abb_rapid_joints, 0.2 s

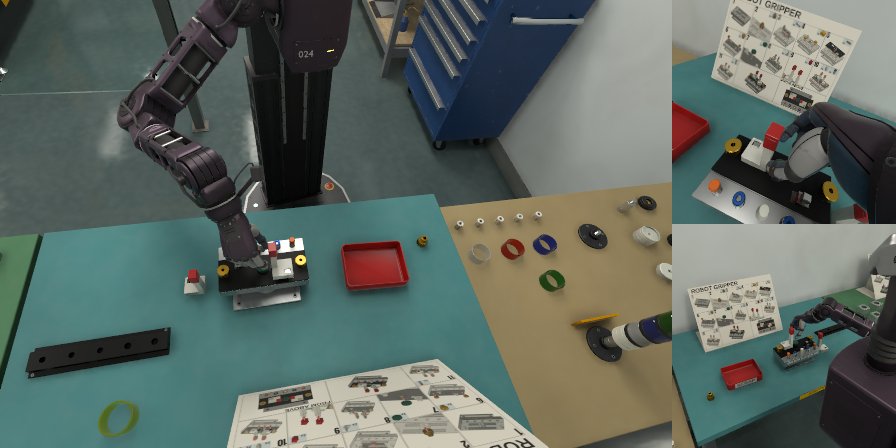R joints 29 54 -21 105 56 -66 46, 535 -254 142, 8 42 -91, 98 -19 0, 18, tips 12 18 105, 13 61 106, 6 37 62, -8 34 56, -18 33 50. Torso joints 691. Base. Camera 831 -291 749, -45 28 -85, 37 92 10
MoveAbsJ [29.1,53.8,-21.4,104.7,55.9,-65.6,45.8], vmax, fine, tool0;
g_MoveTo 17.9;
Set_thumb [12.4,18.1,104.5];
Set_index [13.0,60.8,105.8];
Set_middle [5.5,36.6,62.0];
Set_ring [-8.2,33.6,55.6];
Set_little [-18.0,32.7,49.9];
Set_torso [690.7];
Set_base [0.0,0.0,0.0];

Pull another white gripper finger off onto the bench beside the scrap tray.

MoveAbsJ [28.7,52.0,-22.5,104.4,53.5,-64.8,46.5], vmax, fine, tool0;
g_MoveTo 18.3;
Set_thumb [12.3,18.2,104.5];
Set_index [12.8,61.4,105.3];
Set_middle [4.7,36.4,62.5];
Set_ring [-8.3,33.4,55.1];
Set_little [-17.4,32.6,49.4];
Set_base [0.1,-0.1,0.0];
